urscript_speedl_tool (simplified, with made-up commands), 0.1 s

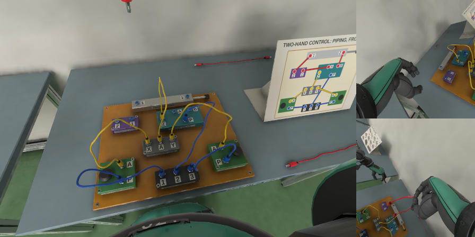R -91 -185 229, -10 99 8, -70 -12 71, 0, tips 17 39 107, 19 52 108, 6 45 63, -10 43 56, -22 42 51. L -384 183 244, 25 95 17, -35 26 -90, 31, tips 15 -24 124, 24 -70 126, 6 -70 125, -10 -40 66, -21 -39 59. Base. Head -11 49. Camera 1316, 2 81 59, 100 -2 0

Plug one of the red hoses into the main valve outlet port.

right: speedl(in_tool([0.000, 0.000, 0.024, 0.00, 0.00, 0.00]), a=5)
right: rq_move(254)
right: set_thumb([0.000, 0.000, 0.000])
right: set_index([0.000, 0.000, 0.000])
right: set_middle([0.000, 0.000, 0.000])
right: set_ring([0.000, 0.000, 0.000])
right: set_little([0.000, 0.000, 0.000])
left: speedl(in_tool([0.056, -0.042, 0.015, -0.14, 0.12, 0.31]), a=5)
left: rq_move(173)
left: set_thumb([0.000, 0.000, 0.000])
left: set_index([0.000, 0.000, 0.000])
left: set_middle([0.000, 0.000, 0.000])
left: set_ring([0.000, 0.000, 0.000])
left: set_little([0.000, 0.000, 0.000])
set_base([0.000, 0.000, 0.00])
set_head([0.00, 0.00])
